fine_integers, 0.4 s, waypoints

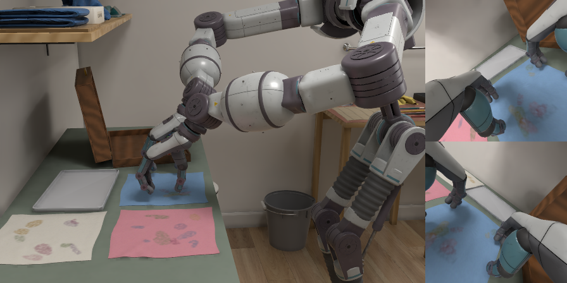R 710 145 43, 1 0 -100, 100 6 1, 56, tips 21 20 153, 29 96 154, 6 96 155. L 715 337 45, 1 0 -100, -99 12 -1, 56, tips 21 -20 153, 30 -96 154, 6 -97 154. Base. Camera 712 1601 553, -10 -95 -29, -99 11 0
71025,14514,4284,21461,22878,39,5593,2126,1965,15345,2943,9570,15432,607,9626,15485,71475,33719,4498,-20821,23449,-44,5614,2120,-1995,15315,2992,-9608,15435,627,-9689,15425,0,0,0

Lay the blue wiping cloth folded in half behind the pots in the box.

71325,15166,2047,21561,22784,39,5584,2114,1926,15299,2938,9563,15434,610,9697,15485,71688,33695,2248,-20877,23307,-129,5610,2123,-2006,15314,2997,-9634,15433,625,-9740,15426,-4,1,0
